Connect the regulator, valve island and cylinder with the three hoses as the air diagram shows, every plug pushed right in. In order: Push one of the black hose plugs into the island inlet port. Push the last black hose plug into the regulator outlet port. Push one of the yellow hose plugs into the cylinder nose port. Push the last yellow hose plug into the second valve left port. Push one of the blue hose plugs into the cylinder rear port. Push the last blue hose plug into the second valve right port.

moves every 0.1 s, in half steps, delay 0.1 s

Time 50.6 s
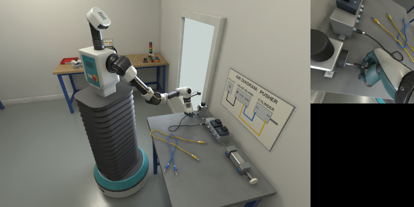C533 R576717532520595525500526403000t516535606i520554608m507545563r490543556l478542551e494657507

R512492505
R516492505t502512494i499489493
R518492507t503514493i499487492
R523490508t504515492i501485490
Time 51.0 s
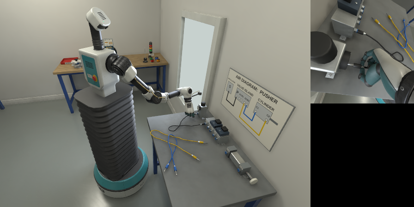C533 R577717532520595525500525403000t515536606i521554608m507545563r490543556l478542551e496656509

R520490507t505517490i503484489
R520486507t506519489i504482488
R523484508t506519488i504481487
R527482510t507519488
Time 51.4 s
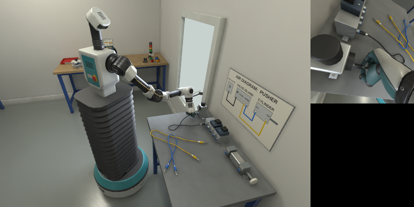C533 R579717532519595525500525403000t513537606i519554608m507545563r490543556l478542551e497654511

R529482510
R529482510
R529482510
R531482512
